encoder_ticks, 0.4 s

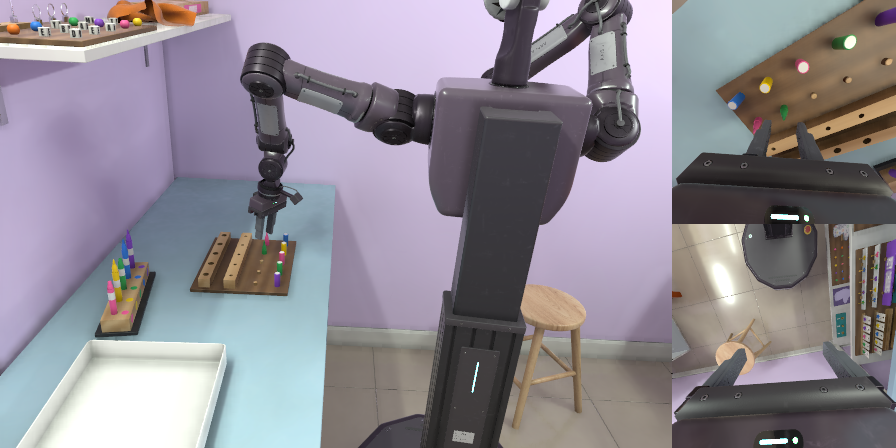R joints 144 1 -132 118 -32 33 -158, 375 -4 243, 0 0 -100, 0 100 0, 110. L joints 41 117 -85 114 -41 -5 154, 216 573 80, 6 14 -99, -91 42 0, 36. Torso joints 770. Base. Camera -1087 207 730, 90 11 -42, 14 -99 5
3691,2065,542,3387,1684,2423,256,110,2509,3382,1080,3347,1580,1996,3805,36,770,0,0,2048

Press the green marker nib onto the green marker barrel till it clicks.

3690,2064,542,3387,1684,2423,256,110,2499,3344,1051,3318,1616,1980,3801,22,770,0,0,2048
